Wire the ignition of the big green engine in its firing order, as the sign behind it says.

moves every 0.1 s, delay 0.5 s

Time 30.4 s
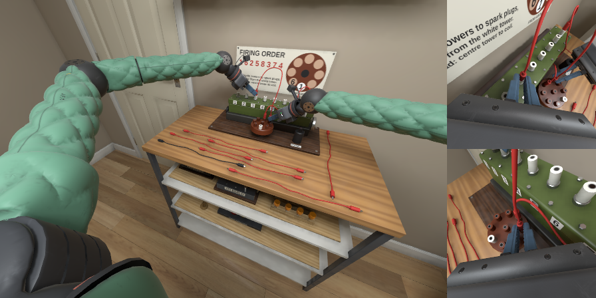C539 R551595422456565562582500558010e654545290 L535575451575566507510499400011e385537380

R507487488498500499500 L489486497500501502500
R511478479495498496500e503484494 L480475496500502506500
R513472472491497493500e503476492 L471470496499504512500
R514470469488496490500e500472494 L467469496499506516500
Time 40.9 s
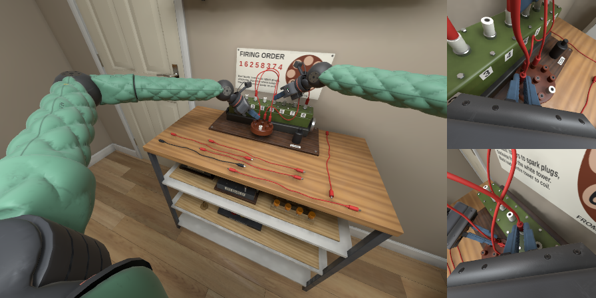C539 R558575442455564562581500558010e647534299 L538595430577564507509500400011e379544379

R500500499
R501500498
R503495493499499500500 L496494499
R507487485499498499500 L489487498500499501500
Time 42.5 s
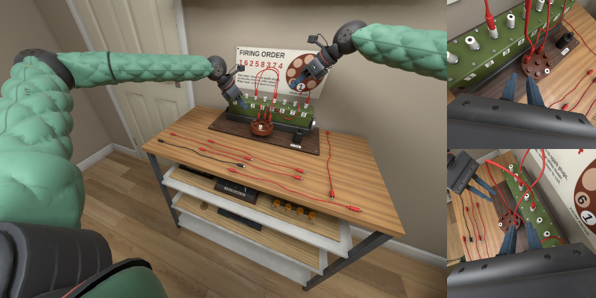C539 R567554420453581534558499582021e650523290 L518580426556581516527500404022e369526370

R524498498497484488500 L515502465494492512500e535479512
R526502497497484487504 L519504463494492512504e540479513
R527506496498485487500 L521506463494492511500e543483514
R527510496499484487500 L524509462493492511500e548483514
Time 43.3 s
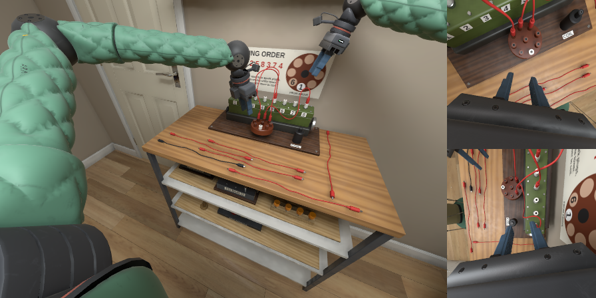C539 R584544418474597504515500599034e640513297 L521579403522597513549500413035e387508373

R526525495503484488500 L529511466492493510500e556498511
R525526496503484488500 L529511466491493509500e555502510
R525527497504484488500 L529511467491492509500e554504509
R522527498504484489500 L528510468491492509500e553507508
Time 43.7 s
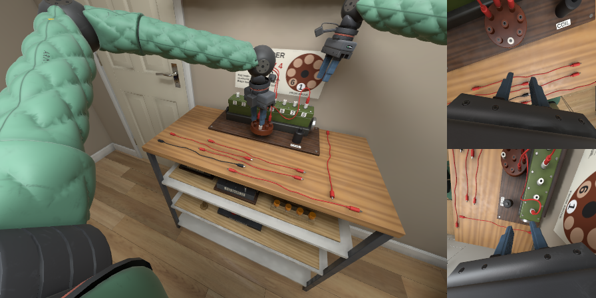C539 R595551416491600499493500600034e640513297 L531583388507600505559500419035e407502377

R521529499505483489500 L528511467491492509500e552511507
R521530501506484489500 L528511467491492508500e550514506
R519530503507484489500 L528510468491492508500e548516505
R516529504507484489500 L527510468490492508500e547516504
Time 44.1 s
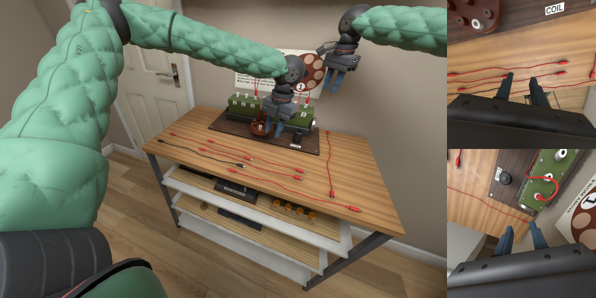C539 R605562415508600503470500595034e644515293 L543588374493600493567500426035e427500380

R515529505508484490500 L527509468490492507500
R513528506508484491500 L527509468490492507500
R513528506509484491500e509518496 L526509468490492507500
R511527507509484491500e509518495 L526509468490492506500
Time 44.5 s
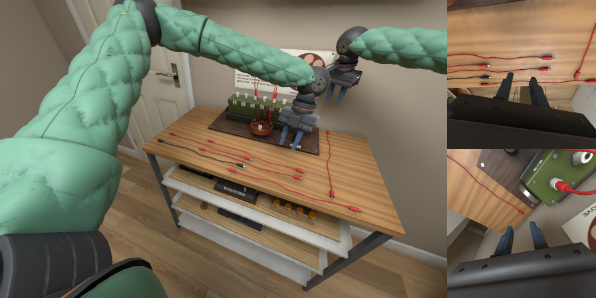C539 R614574416522597513449500586034e649519289 L554593361482596480575500434035e446502382

R510526506510484492500e510519494 L526509468490493505500
R508525506510485493500 L526509469490493505500
R508520505509487494500 L523508473491494504500e531526500
R506518503508489496500 L519507478492495503500e526522499
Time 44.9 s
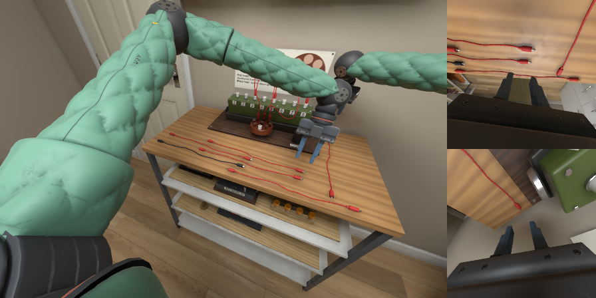C539 R620587418530591529430500572034e654524285 L565597348474590464582501443035e462508382

R503515502507491497500 L514507483494496503500e520522500
R502513500505493497500 L511507487495496502500e517520500
R501508500503495498500 L506505492e513515500
R500504499 L502503497499499500500e507512501
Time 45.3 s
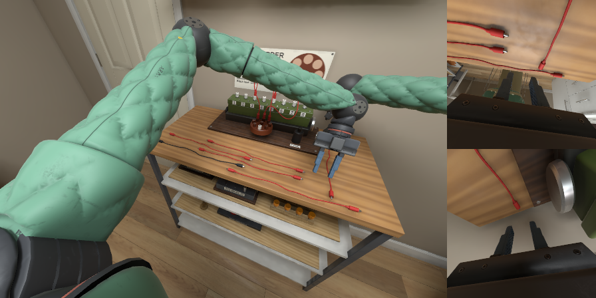C539 R625598421532582548417500555034e658530280 L576602336471581449587501451035e474516382

hold
hold
hold
hold
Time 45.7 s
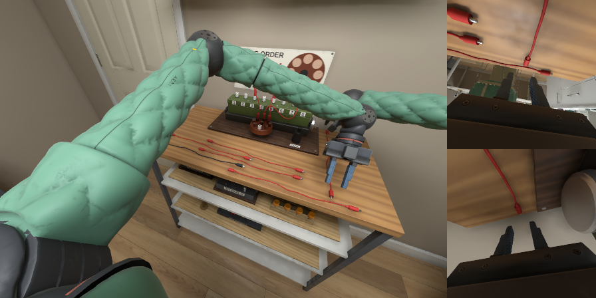C539 R626605422529576558411500545034e661534277 L582605329471576441590500456035e480521381

hold
R497498500 L498498500
L497498500
hold
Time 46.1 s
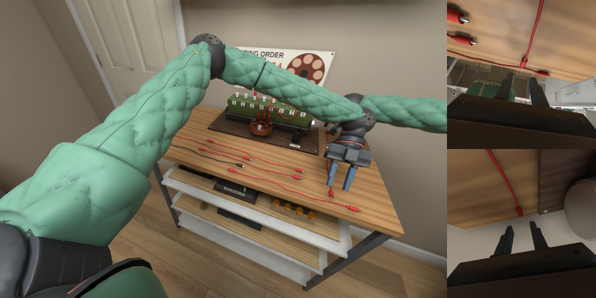C539 R627606422528576559410500544034e661534276 L583606329472576441590500457035e480522382

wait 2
R499506500500499500490 L499507500500500500490
R499514500 L499515500
R499519500 L499520500
R499516500501499499500 L499517499e508515501
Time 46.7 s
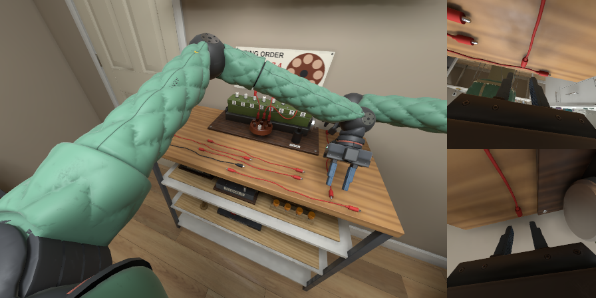C539 R626606422528576559410500544034e661534277 L582606329472576441590500457035e480522382

R499511500 L499511499e507511500
R499504499 L499504499e506509500
Le505509500
hold
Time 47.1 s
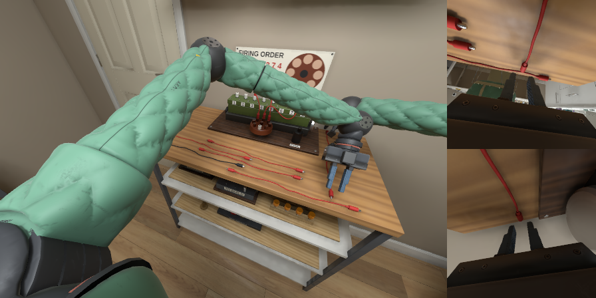C539 R627611422528576559410500543024e661537277 L582611329471575441590500457025e481525382

R498499500500500500476 L499499500500500500476
hold
L499499499
hold
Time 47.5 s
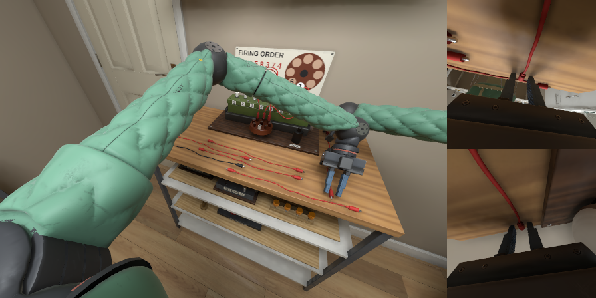C539 R627614422528575560409500542024e661539277 L582614329471576441590500457025e481527382

R500497499499501500500 L498498499
R503490496498504501500 L493492500502502499500
R506482493496508502500 L488486502505503497500
R508478488493512504500e495489505 L481484504508505495500
